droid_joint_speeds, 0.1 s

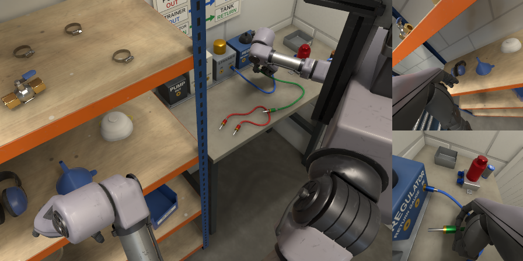R joints 1 39 91 21 -98 142, 401 -574 48, 39 10 -91, -68 -64 -36, 0, tips 14 37 108, 22 56 109, 5 45 62, -12 43 55, -28 41 50. L joints 25 43 128 44 -106 26, 487 386 347, 0 0 -100, -100 0 0, 96, tips 15 12 123, 26 -105 124, 5 -106 125, -16 -106 122, -40 -102 103. Torso joints 638. Base. Camera 117 501 996, 31 -55 -78, -89 -46 -4

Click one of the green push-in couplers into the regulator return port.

[0.22, -0.13, -0.23, -0.11, -0.07, 0.11, 1.00, 0.000, 0.000, 0.000, 0.000, 0.000, 0.000, 0.000, 0.000, 0.000, 0.000, 0.000, 0.000, 0.000, 0.000, 0.000, 0.02, -0.01, -0.02, -0.01, -0.01, -0.02, 0.00, 0.000, 0.000, 0.000, 0.000, 0.000, 0.000, 0.000, 0.000, 0.000, 0.000, 0.000, 0.000, 0.000, 0.000, 0.000, -0.001, 0.000, 0.000, 0.00]
